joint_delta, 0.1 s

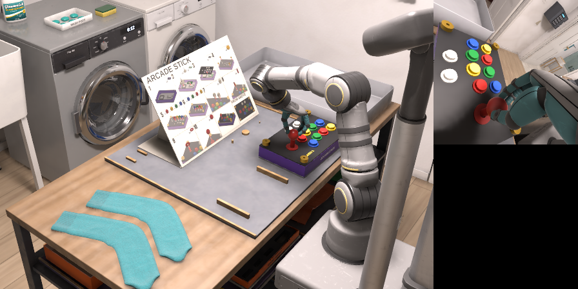R joints 36 18 19 96 -37 89 129, 377 -220 121, 0 0 -100, -74 -68 0, 21, tips 13 22 104, 17 55 105, 3 56 106. Torso joints 499. Base. Camera -305 1063 1023, 50 -66 -55, -79 -61 1

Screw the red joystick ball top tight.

R500499500500500501499485t502524491i500484494m501491497 B500500500
